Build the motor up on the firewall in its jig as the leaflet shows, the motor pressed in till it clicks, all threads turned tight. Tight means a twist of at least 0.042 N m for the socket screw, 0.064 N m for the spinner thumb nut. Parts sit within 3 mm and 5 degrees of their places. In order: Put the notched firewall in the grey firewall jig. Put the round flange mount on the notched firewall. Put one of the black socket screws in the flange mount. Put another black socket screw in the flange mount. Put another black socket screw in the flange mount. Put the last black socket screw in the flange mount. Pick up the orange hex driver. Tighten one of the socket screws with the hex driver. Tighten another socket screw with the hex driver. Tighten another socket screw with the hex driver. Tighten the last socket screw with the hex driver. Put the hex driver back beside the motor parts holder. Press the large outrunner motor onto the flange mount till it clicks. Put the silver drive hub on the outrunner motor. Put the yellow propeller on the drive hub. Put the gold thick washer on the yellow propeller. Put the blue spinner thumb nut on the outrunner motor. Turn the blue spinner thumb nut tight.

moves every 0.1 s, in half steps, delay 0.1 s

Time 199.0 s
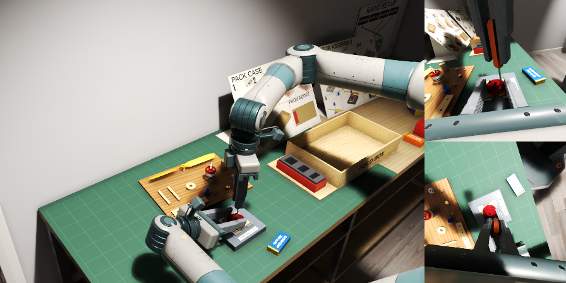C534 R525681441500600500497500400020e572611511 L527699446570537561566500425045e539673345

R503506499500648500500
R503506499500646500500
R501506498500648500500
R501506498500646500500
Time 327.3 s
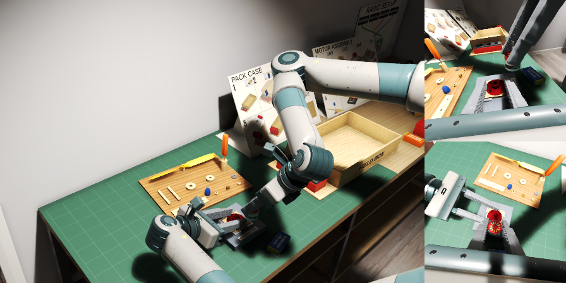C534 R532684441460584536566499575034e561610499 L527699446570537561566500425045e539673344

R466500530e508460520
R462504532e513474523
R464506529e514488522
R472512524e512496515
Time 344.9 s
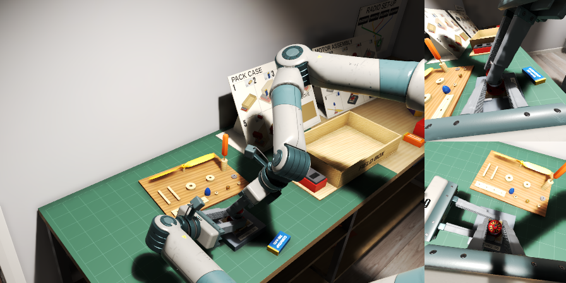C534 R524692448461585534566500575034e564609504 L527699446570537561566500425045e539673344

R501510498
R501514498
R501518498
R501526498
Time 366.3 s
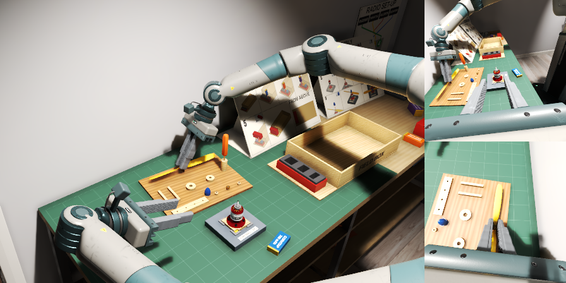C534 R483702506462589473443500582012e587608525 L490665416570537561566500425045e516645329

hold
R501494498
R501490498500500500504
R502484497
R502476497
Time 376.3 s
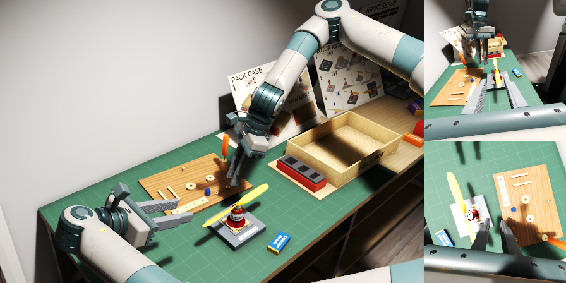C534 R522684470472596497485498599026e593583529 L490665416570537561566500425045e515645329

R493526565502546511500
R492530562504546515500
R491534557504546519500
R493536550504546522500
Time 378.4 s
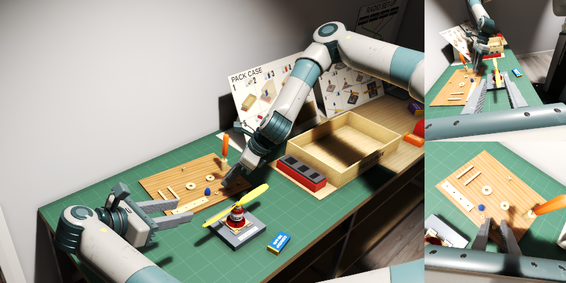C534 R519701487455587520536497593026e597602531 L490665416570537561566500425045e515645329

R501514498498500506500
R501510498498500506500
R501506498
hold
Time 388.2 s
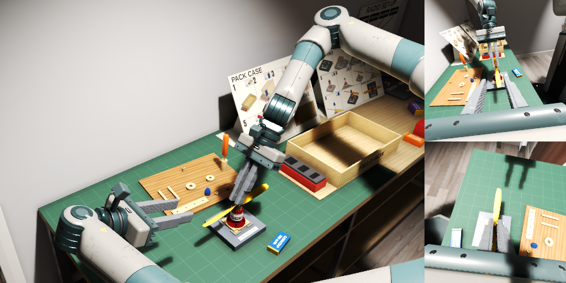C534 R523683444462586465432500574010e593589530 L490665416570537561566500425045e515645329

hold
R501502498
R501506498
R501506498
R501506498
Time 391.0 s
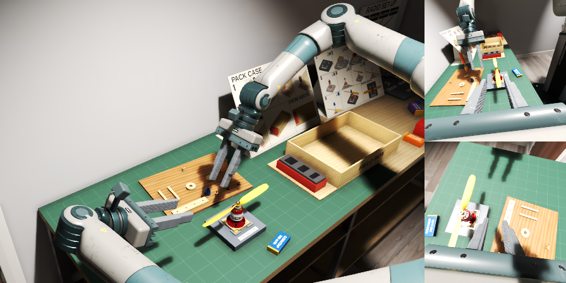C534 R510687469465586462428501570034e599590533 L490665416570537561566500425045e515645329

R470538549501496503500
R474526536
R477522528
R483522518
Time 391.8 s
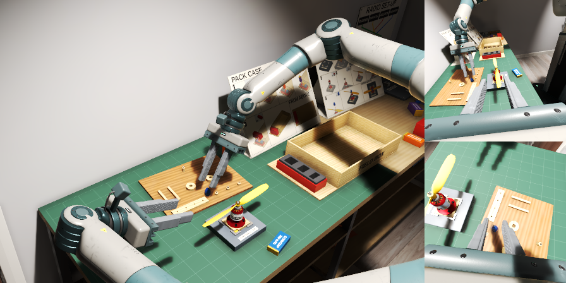C534 R504697478465585462427500568034e598598532 L490665416570537561566500425045e515645329

hold
hold
hold
R499516497504496498500e477508487
R498532496506492494500e466514480
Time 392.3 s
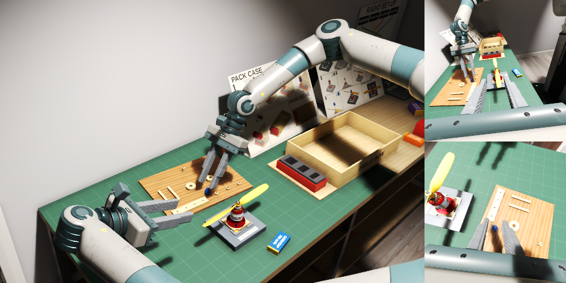C534 R504697478464585462427500568034e597599532 L490665416570537561566500425045e515646329

R498540496509488494500
R498538496510488492500
R501530498512488493500
R504522498510488492500
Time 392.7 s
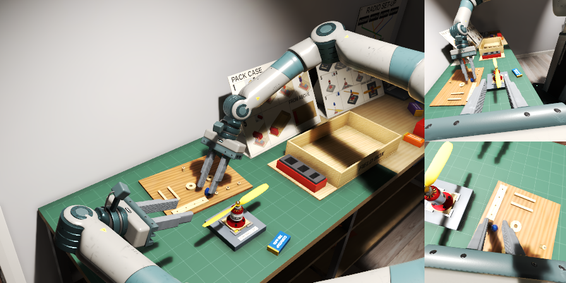C534 R504703478470588463423500564034e592600529 L490665416570537561566500425045e515645329

R504516498
R504510498505494496500
R501504498
hold
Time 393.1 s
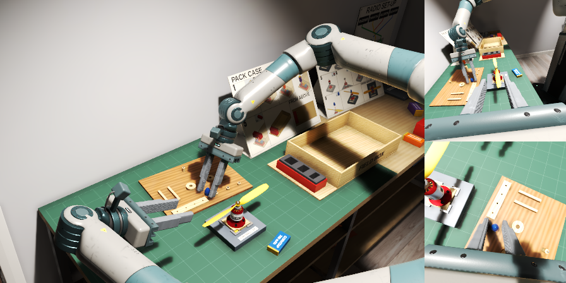C534 R504706478474590465420500560034e590601527 L490665416570537561566500425045e515645329

hold
hold
R501498498500500500466
hold
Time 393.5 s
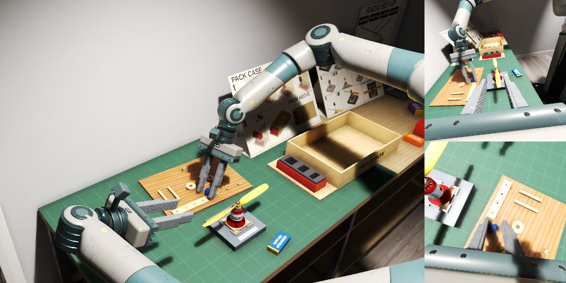C534 R504706478474590466420500560032e589601527 L490665416570537561566500425045e515645329

hold
hold
R504496498
R504492498
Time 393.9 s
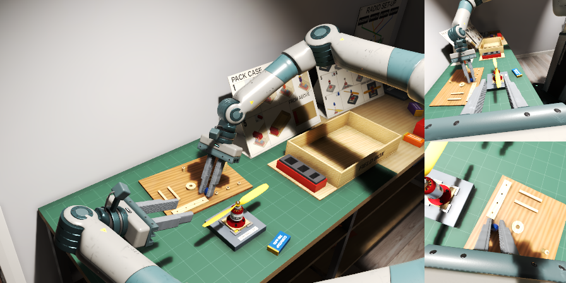C534 R504706478475590466420500560019e589601527 L490665416570537561566500425045e515645329

R504484498
R501476498
R501464498
R501452498
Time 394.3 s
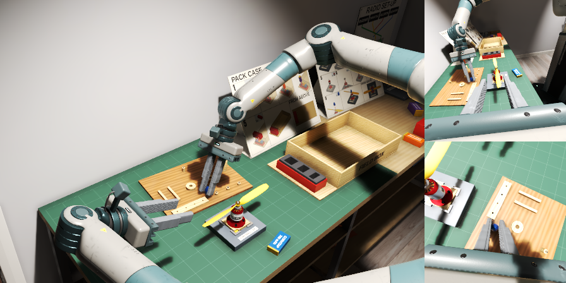C534 R504704478474590466420500560019e590600528 L490665416570537561566500425045e515645329

R501452498
R501464498
hold
hold
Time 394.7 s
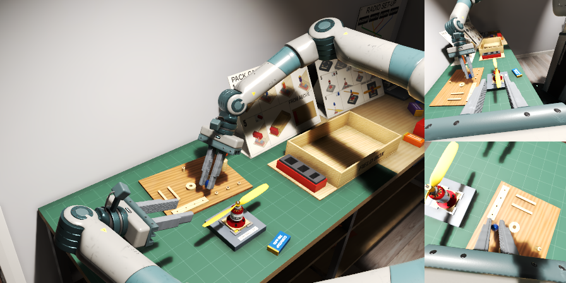C534 R504698478474590466420500560019e591597529 L490665416570537561566500425045e515645329

hold
hold
R506486492502516501500
R513474484502530501500
R525460466500544500500e507456504
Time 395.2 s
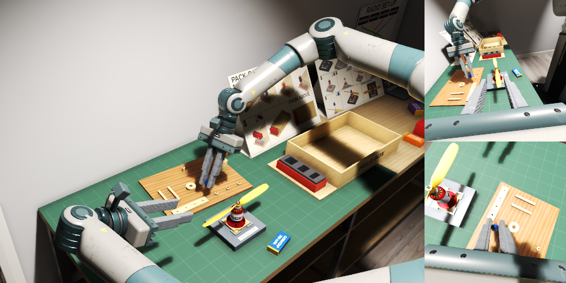C534 R504697477472590467424500565019e592594529 L490665416570537561566500425045e515645329

R538450451500548500500e509452504 Le498494506
R548446436500550500500e508456503
R555448428501552498500
R557450425499552497500
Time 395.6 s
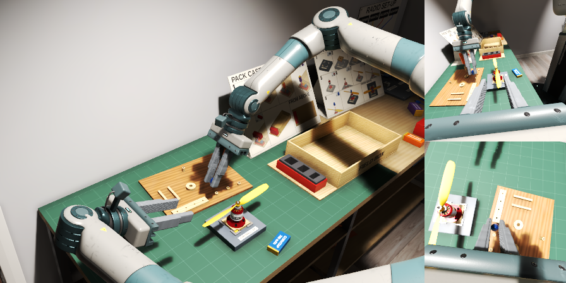C534 R510689469465591476443499582019e594587530 L490665416570537561566500425045e516645329

R558454423499552497500
R559458422498552499500
R559460422500552500500e465508477
R558460423500554500500e453506469
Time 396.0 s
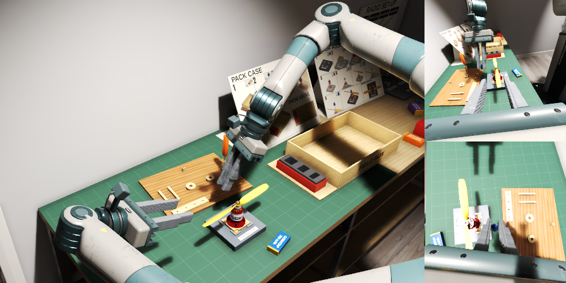C534 R519683457461591486467500594019e591586528 L490665416570537561566500425045e515645329

R559460426500554500500e443502460
R552466436500554500500
R543474449500550500500
R528490468500536500500
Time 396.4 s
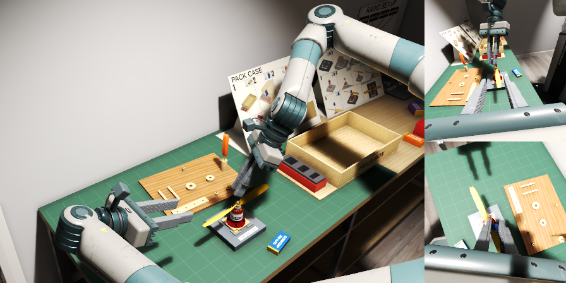C534 R526678448459591496491500600019e583587523 L490665416570537561566500425045e515645329

R517502482
R507508493
R504508498
R503506499
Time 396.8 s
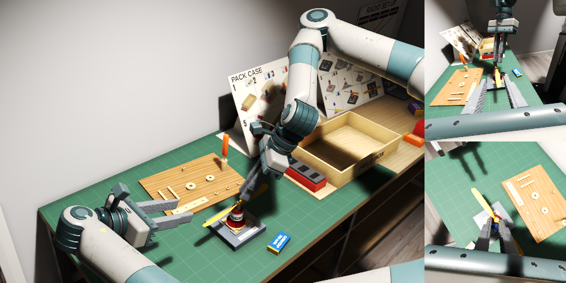C534 R528678445459591501503500600019e580589520 L490665416570537561566500425045e515645329

hold
hold
hold
hold
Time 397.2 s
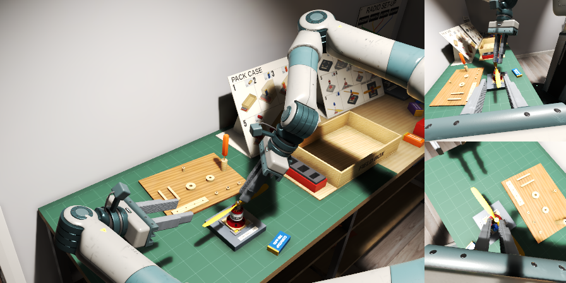C534 R528679445459591501503500600019e580589520 L490665416570537561566500425045e515645329

R487502501
R473504504
R469506503
R472506503e491498492
R483504501
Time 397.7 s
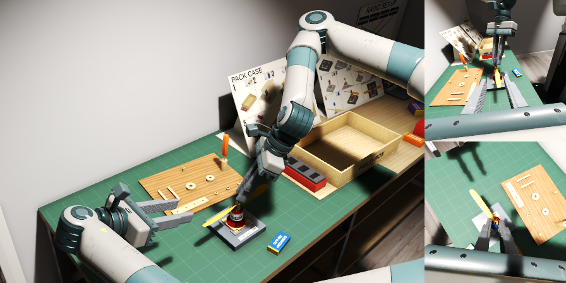C534 R525680446459591501503500600019e579590520 L490665416570537561566500425045e515645329

R490502501
hold
R500500500
R500502500
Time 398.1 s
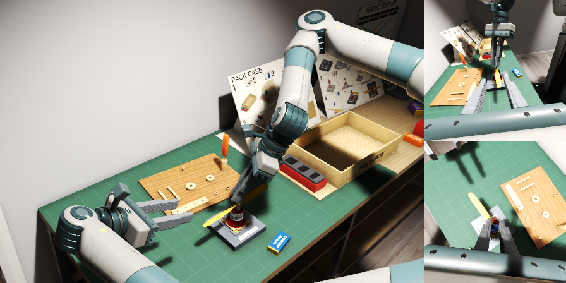C534 R523681446459591501503500600019e579589519 L490665416570537561566500425045e515645329

R501506498
R501506498
R501508498
R503508499
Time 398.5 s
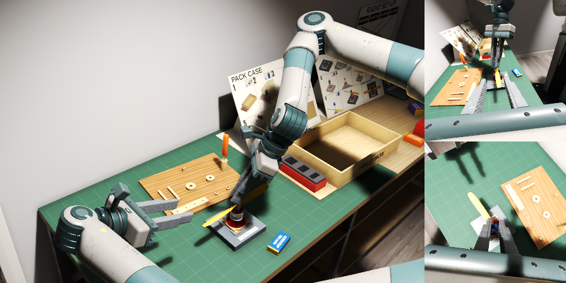C534 R523682446459591501503500600019e578590519 L490665416570537561566500425045e515645329

R503508499
hold
hold
R503502499500502500500
hold
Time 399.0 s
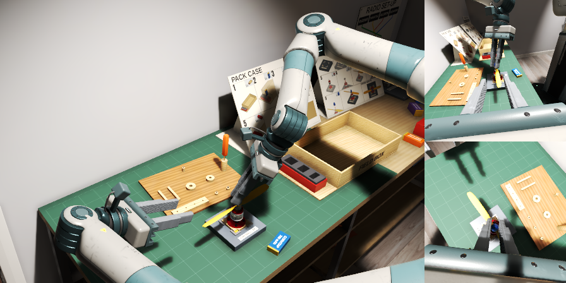C534 R523683446458591501503500600019e578591519 L490665416570537561566500425045e515645329

hold
hold
R503502499500500500515
hold
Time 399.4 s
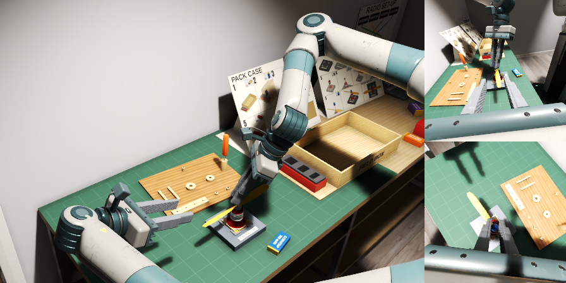C534 R523683446458591502504500600021e578591519 L490665416570537561566500425045e515645329

hold
hold
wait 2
R506498499501500484500
R507500500499500468500
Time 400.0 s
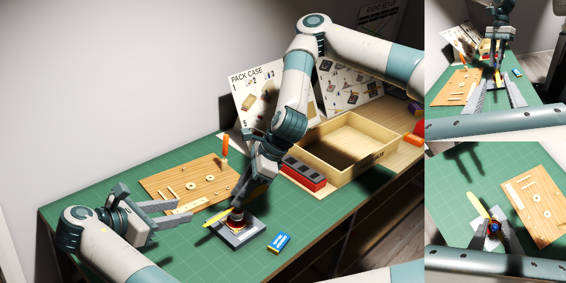C534 R523683446460591502504500600034e578591519 L490665416570537561566500425045e515645329

R510498499499500454500
R511496498498500448500
R515496496499500447500
R515498496500492450500e463480461
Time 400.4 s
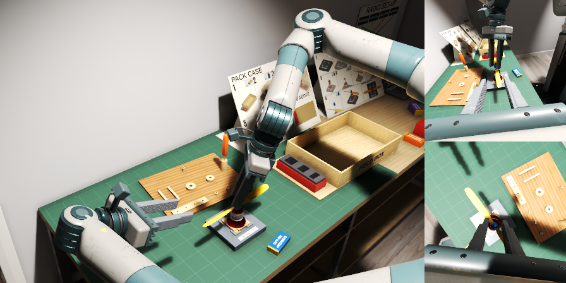C534 R524683446480598501504499600034e574586515 L490665416570537561566500425045e515645329

R512498496501454462500
R507498497503410478500
R504498498502374489500
R503498499501356498500e494500494
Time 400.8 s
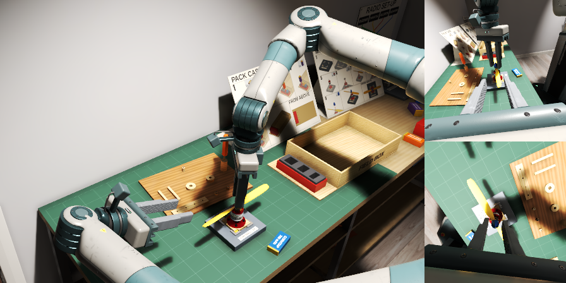C534 R525683446499600500478500598034e570585511 L490666416570537561566500425045e515645329

R503498499500348500500
R503498499500346500500
R503498499500346500500
R503498499500346500500e498502499
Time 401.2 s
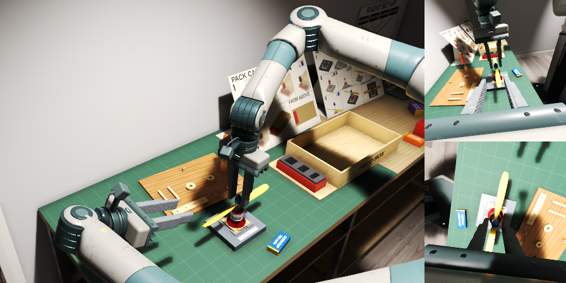C534 R526683446500600500415500553034e570585511 L490665416570537561566500425045e515645329

R503498499500346500500
R503498499500344500500
R501498498500344500500e496496495
R501500498500344500500
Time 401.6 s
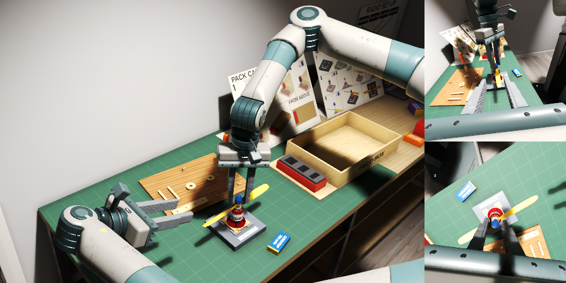C534 R526683446500600500403500475034e570585511 L490665416570537561566500425045e515645329

R501498498500346500500
R503498499500346500500
R503498499500346500500e498498499
R503498499500346500500
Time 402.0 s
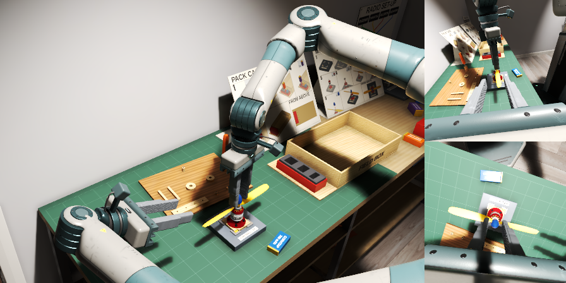C534 R526683446500600500452500412034e570584511 L490665416570537561566500425045e515645329

R502498501500346500500
R501498498500352500500
R501498498500390500500
hold
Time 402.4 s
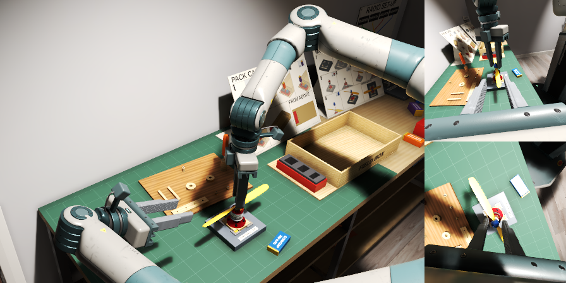C534 R526683446500600500529500404034e570584511 L490665416570537561566500425045e515645329

hold
hold
hold
hold
